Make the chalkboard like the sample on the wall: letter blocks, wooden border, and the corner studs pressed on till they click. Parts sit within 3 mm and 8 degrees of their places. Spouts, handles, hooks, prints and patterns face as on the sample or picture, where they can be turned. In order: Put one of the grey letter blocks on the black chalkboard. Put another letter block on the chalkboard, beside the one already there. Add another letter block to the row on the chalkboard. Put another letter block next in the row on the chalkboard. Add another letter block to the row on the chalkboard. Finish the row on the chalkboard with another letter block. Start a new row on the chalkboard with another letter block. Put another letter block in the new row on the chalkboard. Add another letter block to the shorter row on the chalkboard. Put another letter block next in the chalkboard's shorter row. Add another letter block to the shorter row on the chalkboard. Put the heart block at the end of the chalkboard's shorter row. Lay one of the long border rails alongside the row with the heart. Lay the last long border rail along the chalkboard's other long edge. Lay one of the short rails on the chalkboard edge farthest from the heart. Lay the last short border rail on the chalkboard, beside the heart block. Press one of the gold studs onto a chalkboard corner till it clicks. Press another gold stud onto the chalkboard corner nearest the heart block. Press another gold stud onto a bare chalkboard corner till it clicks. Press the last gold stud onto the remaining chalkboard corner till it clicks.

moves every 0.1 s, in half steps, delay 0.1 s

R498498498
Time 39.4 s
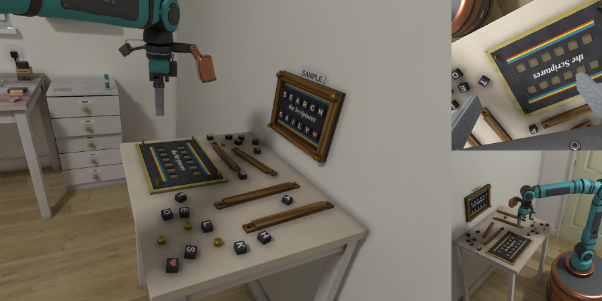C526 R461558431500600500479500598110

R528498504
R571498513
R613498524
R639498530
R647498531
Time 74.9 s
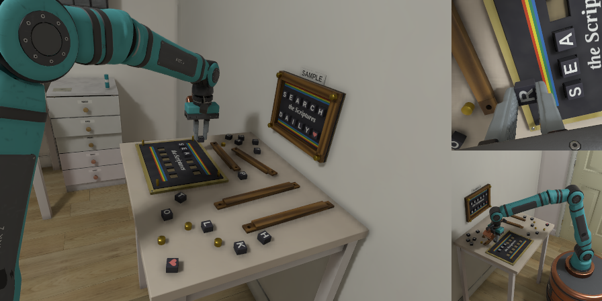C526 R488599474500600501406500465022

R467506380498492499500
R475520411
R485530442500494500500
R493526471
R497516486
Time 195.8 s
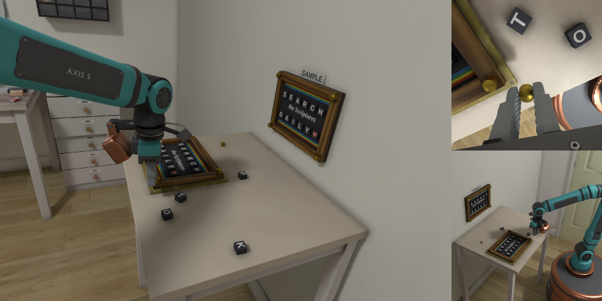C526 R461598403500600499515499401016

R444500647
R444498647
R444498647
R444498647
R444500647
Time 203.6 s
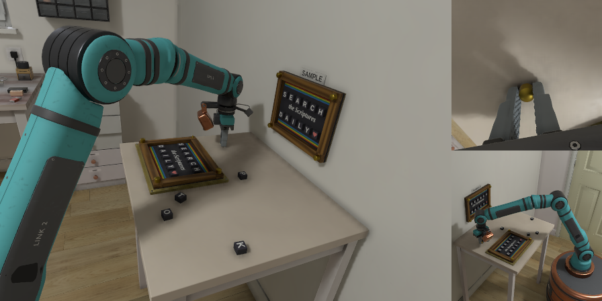C526 R509610491500600500515500401016

R492448499
R464428498
R432428498
R395444496
R373464497
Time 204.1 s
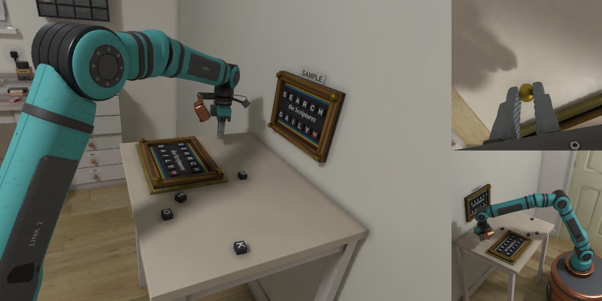C526 R504601491500600500515500401016

R369482496
R381494496
R412502496
R444508497
R470508497
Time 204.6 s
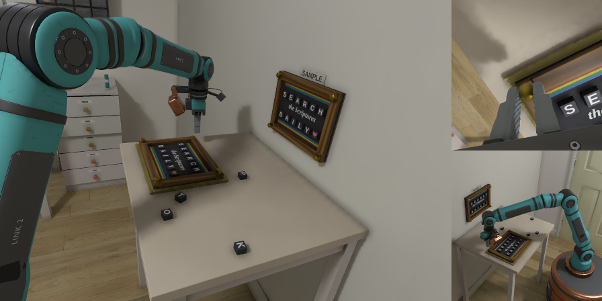C526 R482599491501600500515500401016

hold
hold
hold
hold
R498508500
R498520500
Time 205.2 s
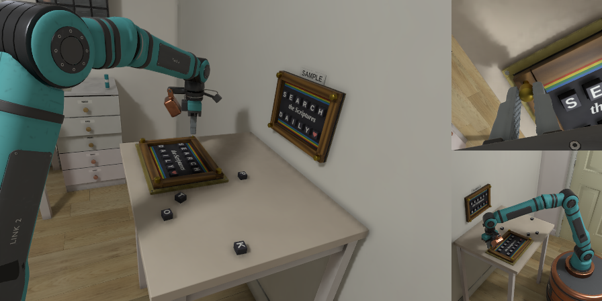C526 R479600491500600500515500401016

R498530500
R498530498
R498524498
R498518498
R498516498
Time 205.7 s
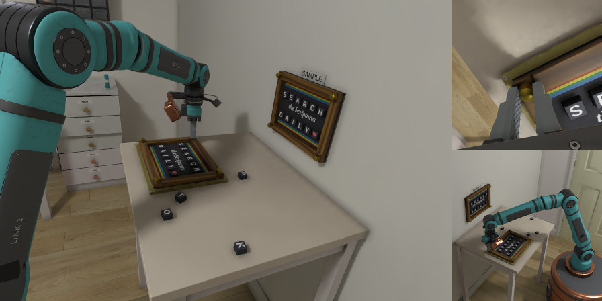C526 R479604491500600501515501401016

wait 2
R498506498
R498498498
R498496498
R498494498498500500510
hold
R498494498
R498496498500500500500
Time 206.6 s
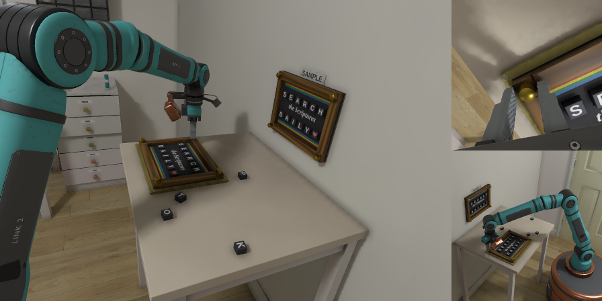C526 R479604491500600500515500401026

R498492498
R498472498
R499446496
R496412485
R494388473500500500540
R490374458500500500540
